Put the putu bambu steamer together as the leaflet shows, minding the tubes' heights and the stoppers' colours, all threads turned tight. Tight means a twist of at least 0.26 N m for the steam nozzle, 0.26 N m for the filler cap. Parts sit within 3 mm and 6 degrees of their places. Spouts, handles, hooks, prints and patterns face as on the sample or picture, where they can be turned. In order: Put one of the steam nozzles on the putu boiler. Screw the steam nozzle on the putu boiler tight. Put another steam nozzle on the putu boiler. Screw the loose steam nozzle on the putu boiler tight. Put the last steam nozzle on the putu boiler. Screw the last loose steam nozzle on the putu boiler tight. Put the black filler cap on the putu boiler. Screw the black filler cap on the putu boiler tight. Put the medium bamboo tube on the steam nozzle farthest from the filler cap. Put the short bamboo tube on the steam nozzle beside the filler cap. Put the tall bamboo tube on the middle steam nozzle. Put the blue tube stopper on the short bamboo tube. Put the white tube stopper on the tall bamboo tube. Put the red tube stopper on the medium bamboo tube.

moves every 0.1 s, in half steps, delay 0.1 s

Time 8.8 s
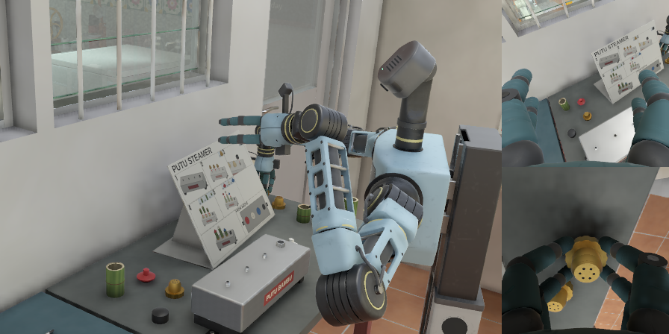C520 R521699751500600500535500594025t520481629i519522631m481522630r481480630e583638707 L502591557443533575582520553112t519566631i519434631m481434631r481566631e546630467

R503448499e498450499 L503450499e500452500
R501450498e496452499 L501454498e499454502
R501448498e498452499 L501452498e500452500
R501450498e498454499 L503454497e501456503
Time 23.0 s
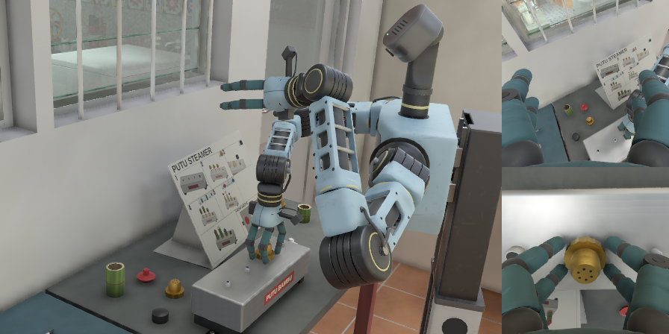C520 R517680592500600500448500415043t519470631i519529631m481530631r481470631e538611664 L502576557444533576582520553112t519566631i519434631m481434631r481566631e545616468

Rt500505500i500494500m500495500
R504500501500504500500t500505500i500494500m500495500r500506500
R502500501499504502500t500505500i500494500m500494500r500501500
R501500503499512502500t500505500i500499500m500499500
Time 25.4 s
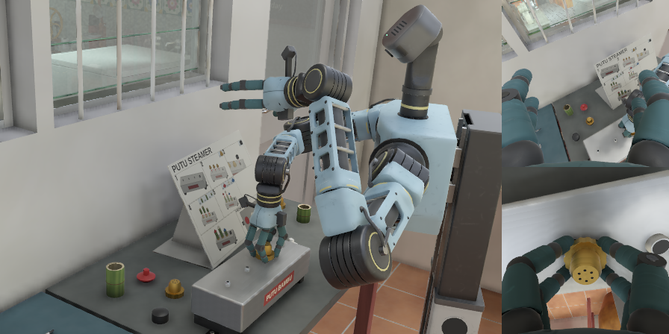C520 R516681592501600500580499560024t520481629i519521631m481521631r481478631e542625664 L502576557444533576582520553112t519566631i519434631m481434631r481566631e546615468

R504496499502648501500
R504496499502648501500
R504496499500646500500
R504496501500646500500e513534492
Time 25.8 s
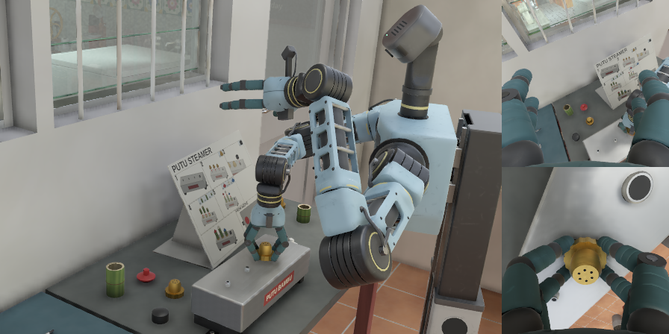C520 R516681592500600500600500493024t520481629i519521631m481521630r481478631e543628664 L502576557444533576582520553112t519566631i519434631m481434631r481566631e546615468

R504496501500646500500t498526487i501457472m501458473r501543472
R503496499500648500500
R503496499500648500500
R502496501500640500500i501457472m501458473r501543472
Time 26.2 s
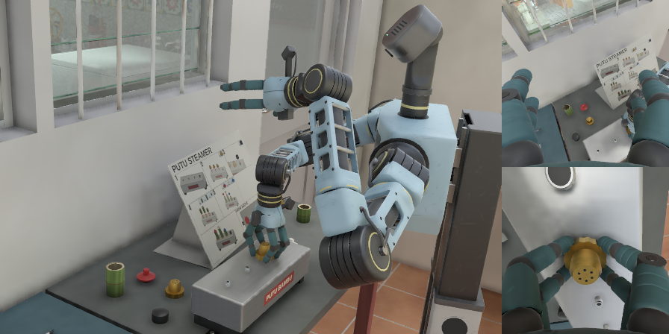C520 R517681592500600500563500423024t520481629i519521631m481521630r481478631e545634663 L502576557444533576582520553112t519566631i519434631m481434631r481566631e546616468

R502496501501602498500i501457472m501458473r501543472
Ri501457472m501458473r501543472
R502496501500522500500i501457472m501458473r501543473
Ri501457472m501458473r501543473
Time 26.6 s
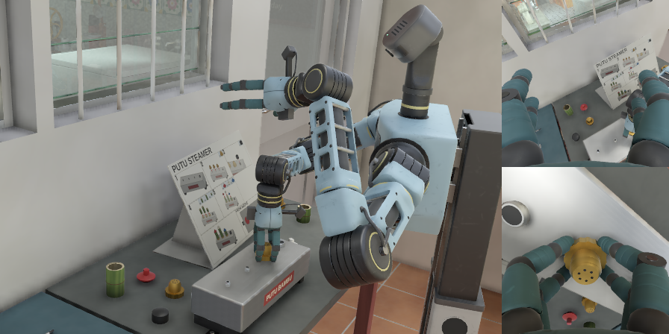C520 R517681592500600500504500400024t520481629i519521631m481521630r481478631e547638661 L502576557444533576582520553112t519566631i519434631m481434631r481566631e546616468

Ri501457472m501458473r501543473
Ri501457473m501458473r501543473
Rt499514495i501476490m501476490r501524490
Rt500501500i500500499m500501500r500501500
R502494501500498500500t500498500i500502500m500502500r500498500
R502494501500496500500t500496500i500504500m500504500r500497500
R502494501500472500500t499493500i500506500m500506500r500495500
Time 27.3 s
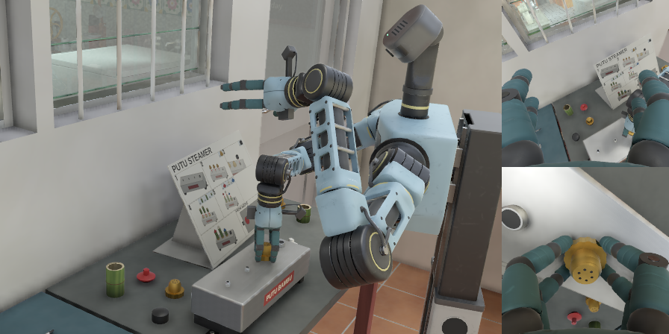C520 R517681592500600500503500400029t520479630i519524631m481523631r481476631e547638661 L502576557443533576582520553112t519566631i519434631m481434631r481566631e546616468

R502496501500430500500t499492501i500506500m500507500r500495500
R504498501500390500500m500505500
R503500503500366500500t499497501i500502500m500502500r500498500
R503500503498358499500t499500500
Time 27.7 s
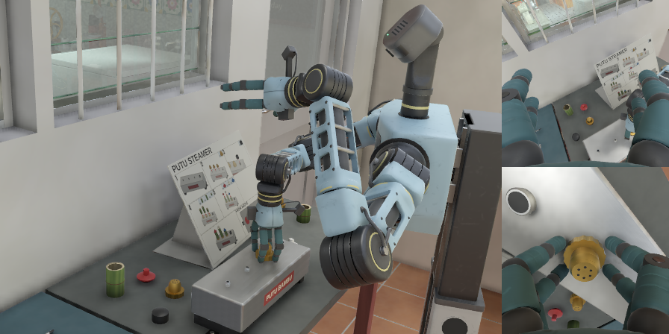C520 R517680592500600500532500405042t519471631i519529631m481529631r481471631e546636662 L502576557443533576582520553112t519566631i519434631m481434631r481566631e546616468

R501500503498354499500
R502498501500354500500
R502498501500354500500
R504498501500354500500
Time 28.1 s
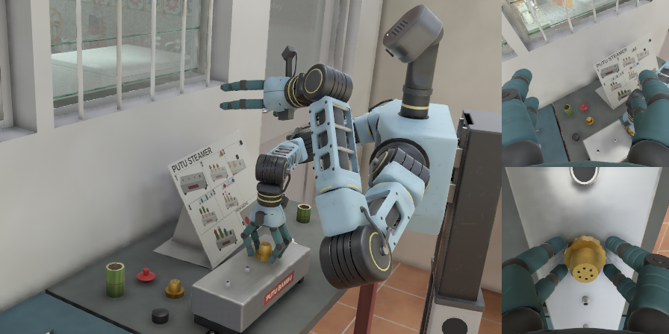C520 R516680592500600500590499457043t518471631i519530631m481530631r481470631e544630664 L502576557443533575582520553112t519566631i519434631m481434631r481566631e546615468

R504498501498354499500
R501498503497354501500
R502498501498354499500
R502498501499354502500
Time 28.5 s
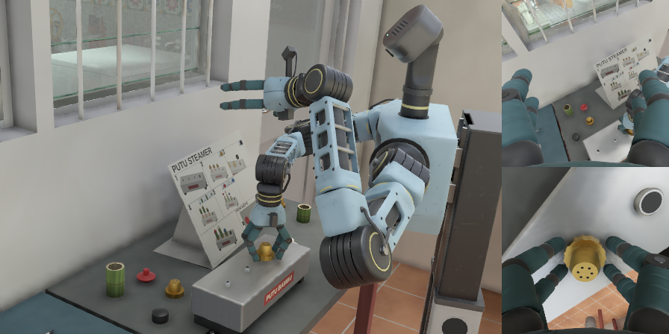C520 R517680592501600500589499545043t518471631i519530631m481530631r481470631e541625664 L502576557444533576582520553112t519566631i519434631m481434631r481566631e546615468

R504498501500354500500
R504500501499354502500
R503500503498354499500
R501500503498354499500
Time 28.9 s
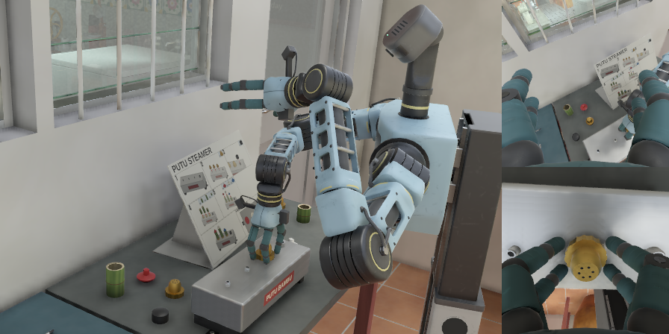C520 R517680592501600501528499596043t518471631i519530631m481530631r481470631e540621664 L502576557443533576582520553112t519566631i519434631m481434631r481566631e546615468

R501498503498354499500
R502498501500354500500
R502498501497354501500
R504498501499354502500
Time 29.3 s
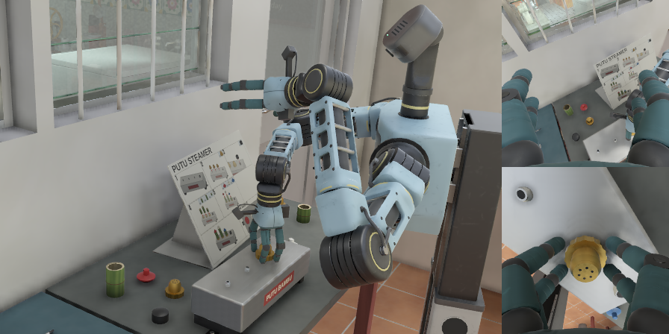C520 R517680592501600501449500586043t518471631i519530631m481530631r481470631e539617664 L502576557443533575582520553112t519566631i519434631m481434631r481566631e546615468

R501498503498354499500
R501500503500354500500
R501500503500356500500
R502498501498356499500
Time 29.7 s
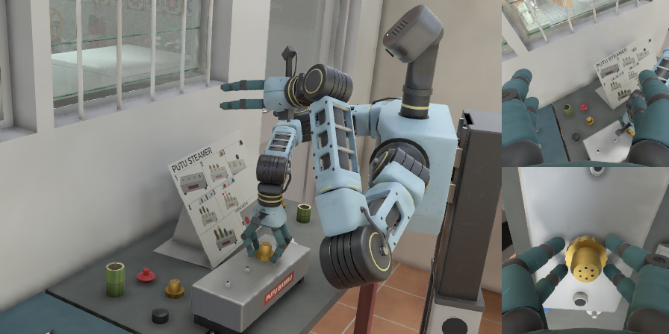C520 R517680592500600501403500523043t518471631i519530631m481530631r481470631e539614664 L502576557444533576582520553112t519566631i519434631m481434631r481566631e546615468

R504498501498354499500
R502498501498354499500
R501498503500354500500
R502500501500378500500
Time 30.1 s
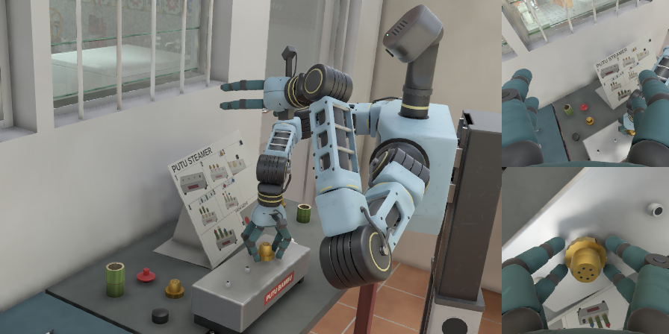C520 R517680592500600500411500454043t518471631i519530631m481530631r481470631e538613664 L502576557444533576582520553112t519566631i519434631m481434631r481566631e546615468

R503500503500422500500
hold
hold
R502498501
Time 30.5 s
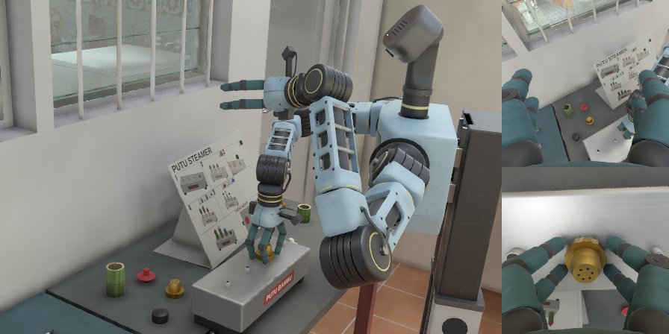C520 R517680592500600500447500415043t518471631i519530631m481530631r481470631e538611664 L502576557444533576582520553112t519566631i519434631m481434631r481566631e546615468

hold
Rt500504500i500495500m500495500r500505500
hold
Rt500505500r500505500
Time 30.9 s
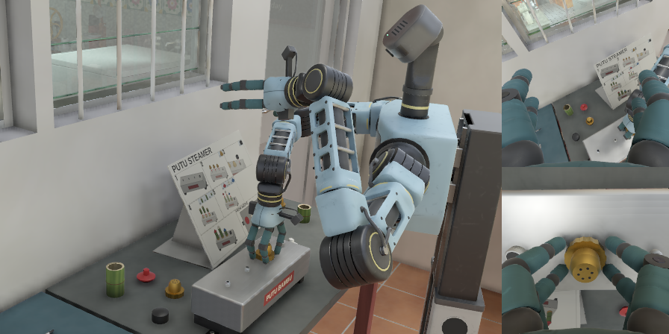C520 R517680592500600500448500415040t518472631i519528631m481528631r481472631e538611664 L502576557443533576582520553112t519566631i519434631m481434631r481566631e546615468

R501500503499502502500t500504500i500495500m500495500r500505500
R501500503499504502500t500504500i500495500m500495500r500501500
Rt500504500i500499500
R502500501500512500500t500510497i500484495m500484495r500518494
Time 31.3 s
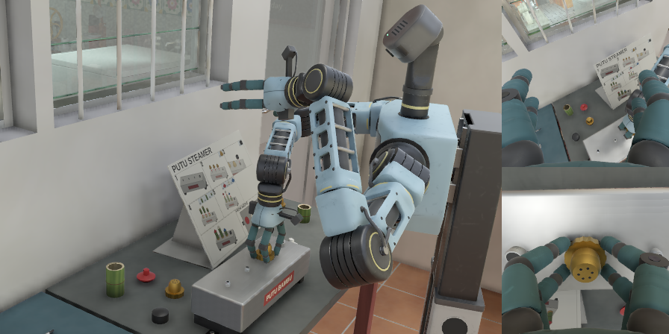C520 R517680592500600500447500415032t518476631i519524631m481524631r481475631e538611664 L502576557443533576582520553112t519566631i519434631m481434631r481566631e546615468

R502500501500542500500t500521492i500468486m500468486r500534485
R502500501500578500500t500523490i500464482m500465482r500537482
R502498501500612500500i500466483
R504498501500632500500t500523490i500465481m500465481r500537480
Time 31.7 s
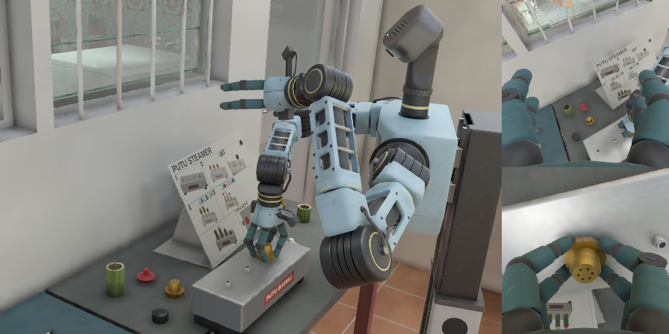C520 R517680592500600500422500438026t519479630i519521631m481521630r481477631e538612664 L502576557444533576582520553112t519566631i519434631m481434631r481566631e546615468

R504498501500642500500t499525488i500461477m500461477r500541476e504520501
R504498501500646500500t499527486i500459474m500459474r500543473
R504498501500648500500
R504498501500648500500t499526487
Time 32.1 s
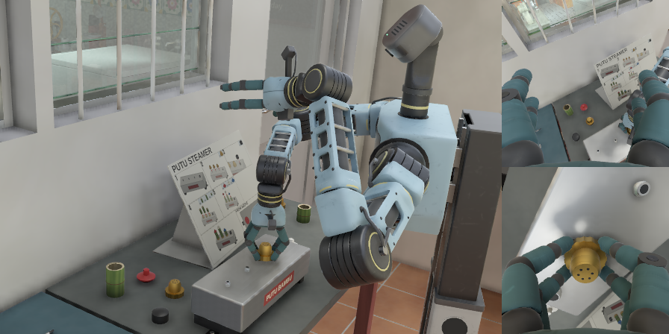C520 R516680592500600500400500502025t519480629i519521630m481521630r481478630e539614664 L502576557444533576582520553112t519566631i519434631m481434631r481566631e546615468

R504498501500648500500r500542474
R504498501500646500500
R504498501500646500500
R504498501500646500500
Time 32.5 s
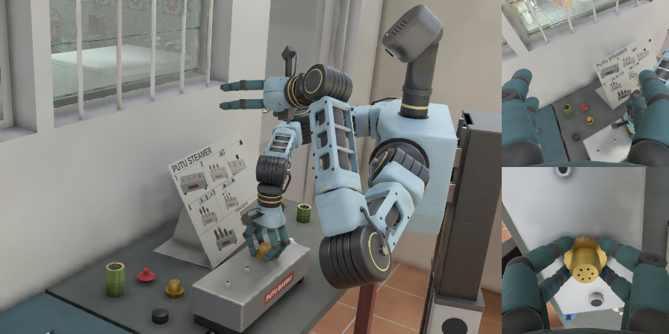C520 R516680592500600501441500581025t520480629i519521630m481521630r481478630e539618664 L502576557444533576582520553112t519566631i519434631m481434631r481566631e546615468

R504498501500648500500
R504498501500648500500
R504498501500648500500
R504498501500646500500
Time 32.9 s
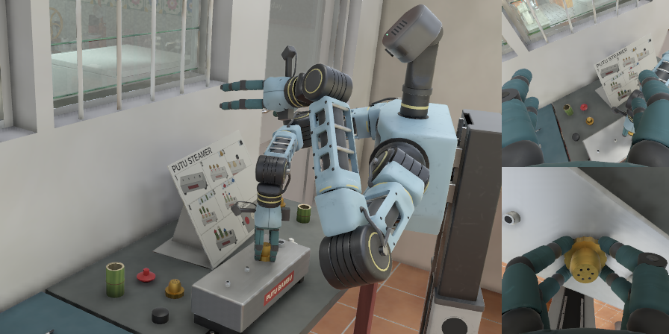C520 R516681592500600500509500600025t520480629i519521630m481521630r481478630e540620664 L502576557444533576582520553112t519566631i519434631m481434631r481566631e546615468

R504498501500646500500
R504496501500646500500
R504498501500648500500e509530497
R504498501500648500500
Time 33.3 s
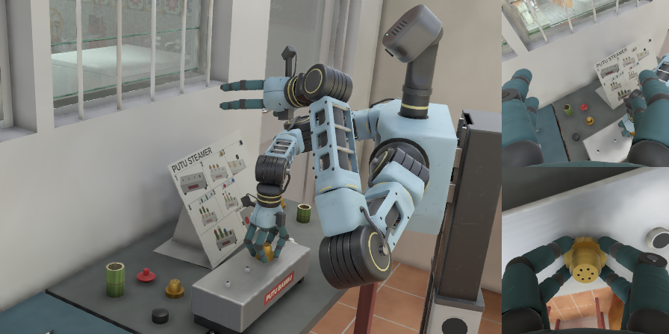C520 R516681592501600500585499553025t520480629i519521630m481521630r481478630e542625664 L502576557444533576582520553112t519566631i519434631m481434631r481566631e546615468

R504496501500648500500
R504496501500648500500
R504498501502648501500
R502496501503646499500
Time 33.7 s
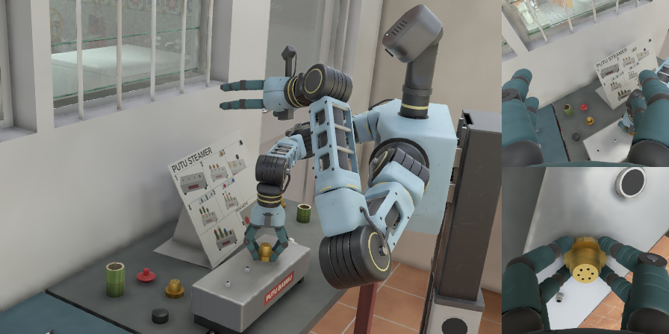C520 R517681592500600499597500474025t520480629i519521630m481521630r481478630e543630664 L502576557444533576582520553112t519566631i519434631m481434631r481566631e546616468

R502496501501646498500
R502496501500646500500
R504496501500648500500
R504496501502640501500i501459474m501459474r501542474
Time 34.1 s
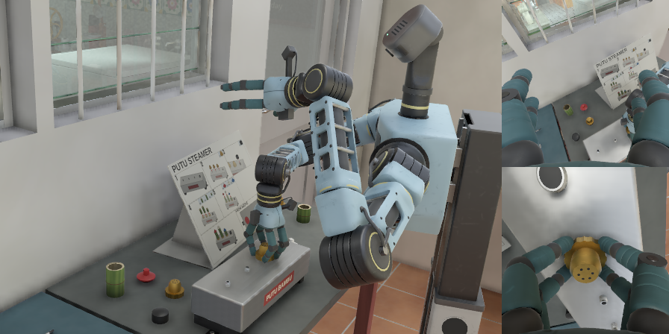C520 R517681592500600499556499417025t520480629i519521630m481521630r481478630e545633663 L502576557444533576582520553112t519566631i519434631m481434631r481566631e546616468

R502496501500602500500t498526488i501459474m501459474r501542474
R502496501500558500500i501459474m501459474r501542474
Ri501459474m501459474r501542474
Ri501459474m501459474r501542474
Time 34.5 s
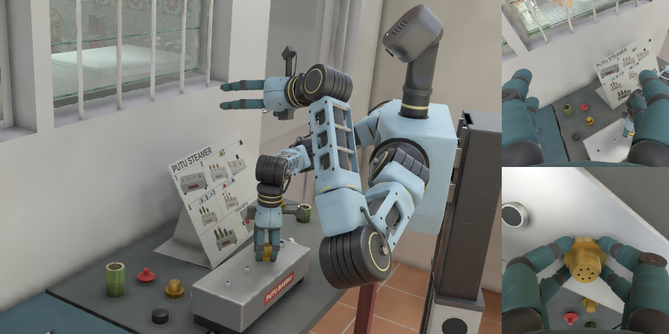C520 R517681592500600499504499400025t519480630i519521630m481521630r481478630e547637662 L502576557444533576582520553112t519566631i519434631m481434631r481566631e546616468

Ri501459474m501459474r501542474
Ri501459474m501459474r501542474
Rt499514495i501476490m501477490r501524490
R502496501500498500500t500501500i500501500m500501500r500501500
Rt500498500i500502500m500502500r500498500
R502496501500496500500t500496500i500504500m500504500r500497500
R502496501500472500500t500494500i500505500m500506500r500495500
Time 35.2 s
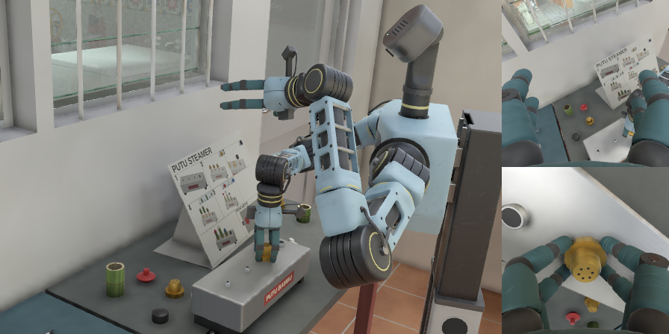C520 R517681592500600500505500400031t520478630i519524631m481523631r481475631e546637662 L502576557443533576582520553112t519566631i519434631m481434631r481566631e546616468

R504496501500430500500t499493501i500506500m500507500r500495500
R504498501500390500500t499494501m500505500r500496500
R503500503500366500500t499497500i500502500m500502500r500498500
R501500503500358500500
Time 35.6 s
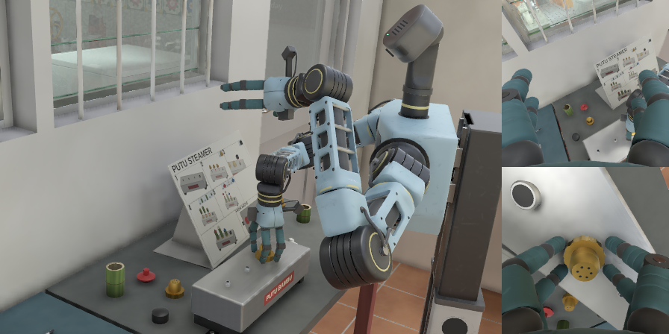C520 R517680592500600500542500409043t519470631i519530631m481529631r481471631e545635662 L502576557443533576582520553112t519566631i519434631m481434631r481566631e546616468

R501498503498356499500t500501500
R502498501498354499500
R504498501498354499500
R502498501499354502500
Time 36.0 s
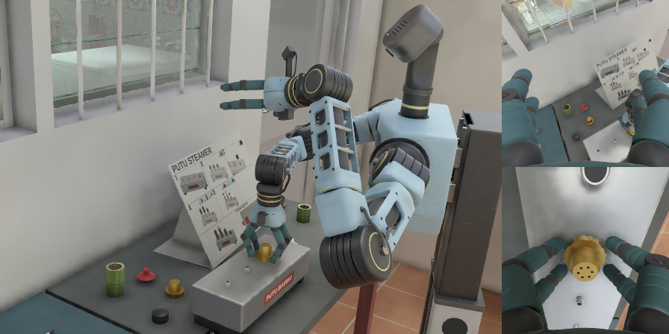C520 R516680592501600500595499467043t519471631i519530631m481530631r481470631e543630664 L502576557443533575582520553112t519566631i519434631m481434631r481566631e546616468

R504500501499354502500
R504498501499354502500t500499500
R504498501498354499500e493480502
R501498503498354499500
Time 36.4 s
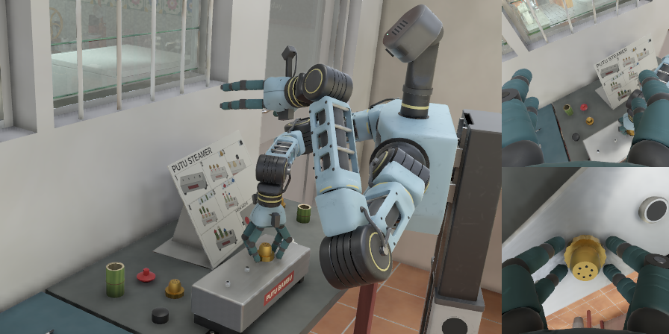C520 R517680592500600500589500546043t519471631i519530631m481530631r481470631e542625664 L502576557443533576582520553112t519566631i519434631m481434631r481566631e546616468

R501500503498354499500
R501500503499354502500
R504500501499356502500
R502498501499356502500
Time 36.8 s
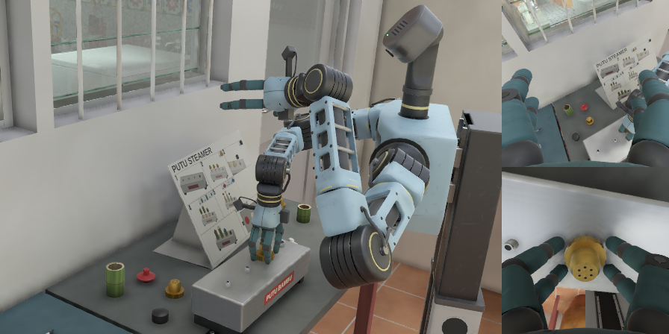C520 R517680592501600500527500596044t519470631i519530631m481530631r481470631e541622664 L502576557444533576582520553112t519566631i519434631m481434631r481566631e546615468

R502498501500354500500
R502498501500354500500
R502498501498354499500
R503498503498354499500
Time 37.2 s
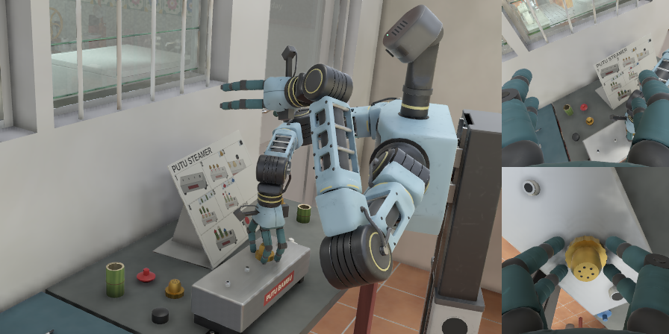C520 R517680592500600501449499586044t519470631i519530631m481530631r481470631e539618664 L502576557443533576582520553112t519566631i519434631m481434631r481566631e546615468

R503498503498354499500
R503500503500354500500
R502500501500354500500
R502498501500356500500
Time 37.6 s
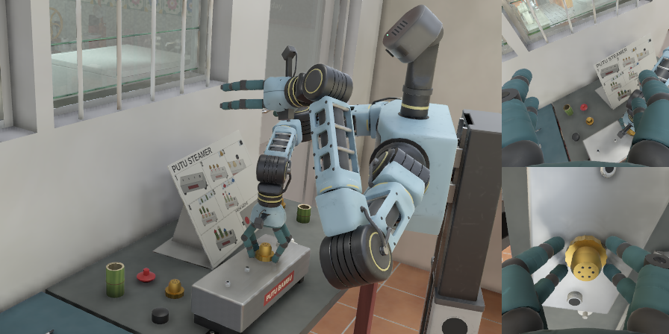C520 R517680592500600500401500512044t519470631i519530631m481530631r481470631e539614664 L502576557443533576582520553112t519566631i519434631m481434631r481566631e546615468

R502500501498356499500
R501498503498354499500
R501498503498354499500
R501498503500378500500
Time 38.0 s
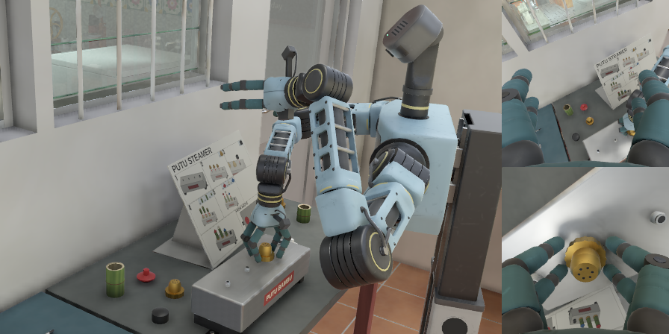C520 R517680592500600500423500437044t519470631i519530631m481530631r481470631e538612664 L502576557444533576582520553112t519566631i519434631m481434631r481566631e546615468

R502500501500422500500
R502500501
hold
hold
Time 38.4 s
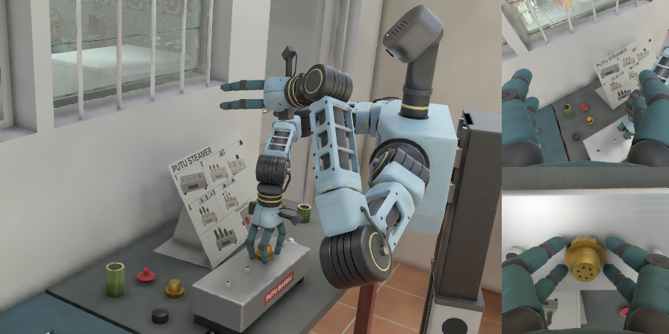C520 R517680592500600500448500414044t519470631i519530631m481530631r481470631e538611664 L502576557443533576582520553112t519566631i519434631m481434631r481566631e546615468

hold
Rt500505500i500495500m500496500r500505500
R504498501499502502500
R504498501499504502500
Rt500504500i500496500m500496500r500505500
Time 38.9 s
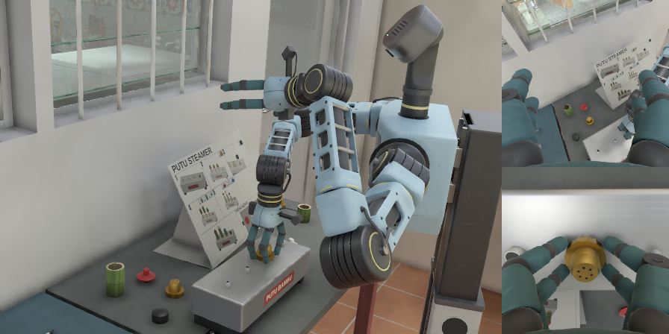C520 R517680592500600500448500414036t519474631i519526631m481527631r481474631e538611664 L502576557443533576582520553112t519566631i519434631m481434631r481566631e546615468

R501498503500504500500t500504500i500496500m500496500r500505500
R501500503500510500500t500504500i500496500m500496500r500499500
R501500503500542500500t500500501i500499500m500499500r500501500
R502500501500580500500t500505499i500491498m500491498r500510498
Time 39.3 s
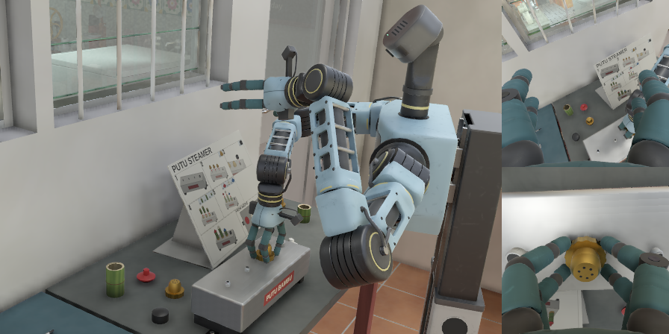C520 R517680592500600500445500417031t519477631i519524631m481525631r481475631e538611664 L502576557443533576582520553112t519566631i519434631m481434631r481566631e546615468

R501500503500614500500t500511496i500483494m500483495r500519494
R501500503500634500500
R501500503500644500500t500512496i500482494m500482494r500520493
R501498503500648500500t500513496i500480493m500480493r500521492
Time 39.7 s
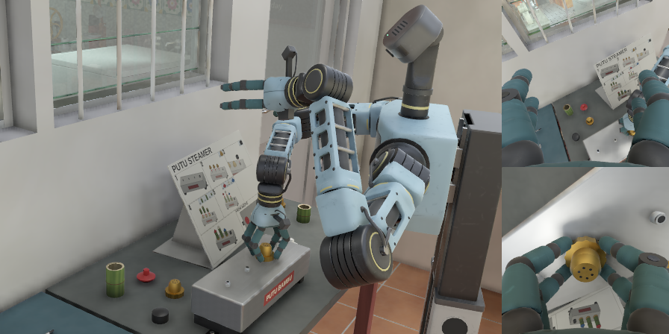C520 R517680592500600500407500463028t519479630i519522631m481523631r481477631e538613664 L502576557444533576582520553112t519566631i519434631m481434631r481566631e546615468

R501498503500648500500t500513495i500478492m500478492r500522491
R503498503500648500500e504522499
R504498501500648500500m500479492
R504498501500650500500
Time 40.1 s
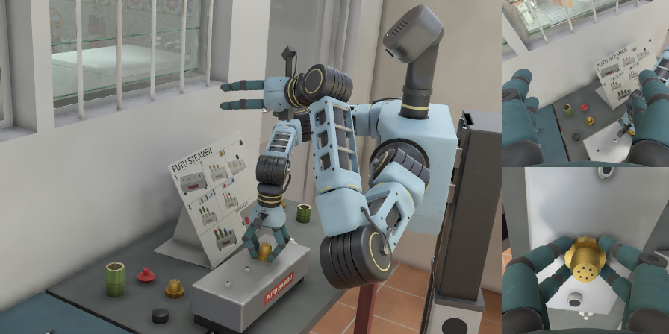C520 R516680592500600500410500543027t519479630i519522631m481523631r481477631e539615664 L502576557443533576582520553112t519566631i519434631m481434631r481566631e546615468

R504498501500650500500
R504498501500650500500
R504498501500648500500
R504498501500648500500
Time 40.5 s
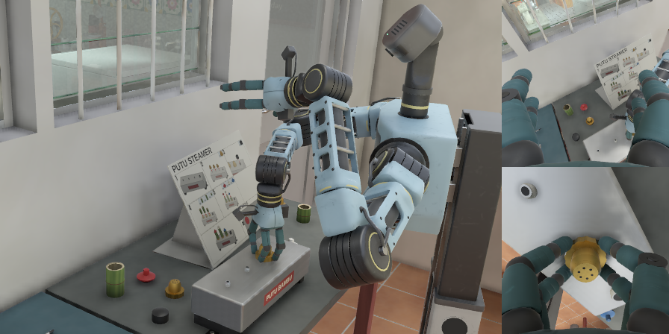C520 R516680592500600500481500598027t519479630i519522631m481523631r481477631e540619664 L502576557444533576582520553112t519566631i519434631m481434631r481566631e546616468

R504498501500648500500
R504498501500648500500
R504498501500648500500
R504498499500642500500
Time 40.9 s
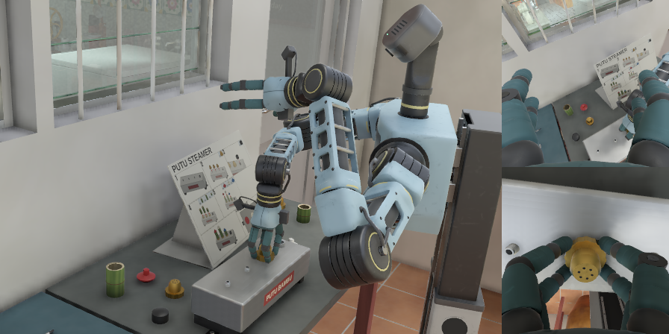C520 R516681592500600500551500586027t519479630i519522631m481523631r481477631e541622664 L502576557444533576582520553112t519566631i519434631m481434631r481566631e545616468

R504498499500604500500
R504498499
R504498499500522500500
hold
